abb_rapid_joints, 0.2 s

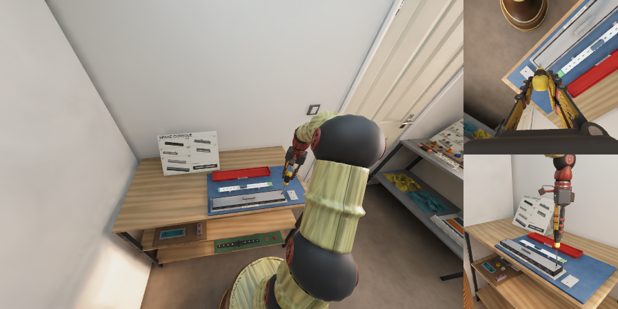R joints 40 11 21 94 0 54 14, 458 -356 228, 0 0 -100, 81 59 0, 30. Torso joints 252. Camera 54 156 901, 69 -28 -67, -38 -93 0
MoveAbsJ [40.0,10.7,21.4,94.3,0.1,53.5,14.1], vmax, fine, tool0;
g_MoveTo 30.4;
Set_torso [252.3];

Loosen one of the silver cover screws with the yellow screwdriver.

MoveAbsJ [40.2,10.6,21.6,94.3,0.2,53.6,42.2], vmax, fine, tool0;
g_MoveTo 0.5;
